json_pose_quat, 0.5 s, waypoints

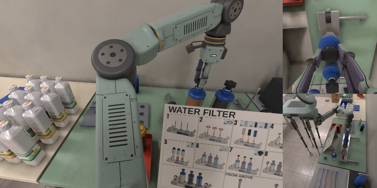R 700 -250 262, 0 0 -100, 98 -20 0, 37. Base. Camera 243 -1 544, 79 -1 -61, -1 -100 0
{"arm": {"position": [0.700, -0.250, 0.262], "rotation": [0.001, 0.776, 0.631, 0.001], "gripper": 0.037}, "base": [0.000, 0.000, 0.000]}

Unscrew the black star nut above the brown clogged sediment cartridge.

{"arm": {"position": [0.699, -0.251, 0.262], "rotation": [0.001, 0.778, 0.628, 0.001], "gripper": 0.050}, "base": [0.000, 0.001, 0.000]}
